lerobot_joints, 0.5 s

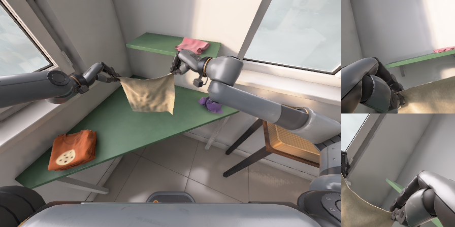R joints 46 64 -45 128 27 -32 60, 578 -12 1141, 43 51 -75, 63 43 65, 0, tips 15 39 124, 23 47 124, 6 49 126, -13 47 121. L joints 119 106 -129 127 143 11 -17, 590 247 1095, 49 -55 -68, -80 3 -60, 0, tips 15 -42 123, 24 -50 125, 6 -49 125, -13 -48 121. Torso joints 646. Base. Head 0 50. Camera 127 0 1396, 64 0 -77, 0 -100 0
{"right_j1.pos": 45.8, "right_j2.pos": 63.9, "right_j3.pos": -45.4, "right_j4.pos": 127.9, "right_j5.pos": 27.2, "right_j6.pos": -31.7, "right_j7.pos": 60.4, "right_grip.pos": 0, "right_thumb_x.pos": 15.3, "right_thumb_y.pos": 38.6, "right_thumb_z.pos": 123.6, "right_index_x.pos": 23.5, "right_index_y.pos": 47.0, "right_index_z.pos": 123.7, "right_middle_x.pos": 5.6, "right_middle_y.pos": 49.5, "right_middle_z.pos": 126.1, "right_ring_x.pos": -12.6, "right_ring_y.pos": 47.2, "right_ring_z.pos": 121.1, "left_j1.pos": 119.5, "left_j2.pos": 106.2, "left_j3.pos": -129.1, "left_j4.pos": 127.4, "left_j5.pos": 143.0, "left_j6.pos": 10.9, "left_j7.pos": -17.0, "left_grip.pos": 0, "left_thumb_x.pos": 15.2, "left_thumb_y.pos": -41.9, "left_thumb_z.pos": 123.2, "left_index_x.pos": 23.7, "left_index_y.pos": -50.0, "left_index_z.pos": 124.8, "left_middle_x.pos": 5.6, "left_middle_y.pos": -48.6, "left_middle_z.pos": 125.1, "left_ring_x.pos": -12.6, "left_ring_y.pos": -47.9, "left_ring_z.pos": 121.0, "t1.pos": 646.3, "forward.pos": 0.0, "left.pos": 0.0, "turn_left.pos": 0.0, "pan.pos": 0.1, "tilt.pos": 50.5}

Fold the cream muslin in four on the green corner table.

{"right_j1.pos": 38.5, "right_j2.pos": 52.3, "right_j3.pos": -44.9, "right_j4.pos": 130.7, "right_j5.pos": 4.0, "right_j6.pos": -53.4, "right_j7.pos": 72.2, "right_grip.pos": 0, "right_thumb_x.pos": 20.4, "right_thumb_y.pos": 67.7, "right_thumb_z.pos": 110.2, "right_index_x.pos": 22.7, "right_index_y.pos": 31.6, "right_index_z.pos": 116.7, "right_middle_x.pos": 5.6, "right_middle_y.pos": 38.3, "right_middle_z.pos": 119.8, "right_ring_x.pos": -13.1, "right_ring_y.pos": 47.8, "right_ring_z.pos": 121.1, "left_j1.pos": 124.7, "left_j2.pos": 104.5, "left_j3.pos": -127.7, "left_j4.pos": 120.8, "left_j5.pos": 155.0, "left_j6.pos": -0.2, "left_j7.pos": -36.6, "left_grip.pos": 0, "left_thumb_x.pos": 20.5, "left_thumb_y.pos": -70.2, "left_thumb_z.pos": 109.6, "left_index_x.pos": 21.9, "left_index_y.pos": -32.0, "left_index_z.pos": 116.4, "left_middle_x.pos": 5.6, "left_middle_y.pos": -38.7, "left_middle_z.pos": 119.8, "left_ring_x.pos": -13.1, "left_ring_y.pos": -48.3, "left_ring_z.pos": 120.9, "t1.pos": 645.9, "forward.pos": -0.2, "left.pos": 0.0, "turn_left.pos": 0.0, "pan.pos": 0.1, "tilt.pos": 50.5}
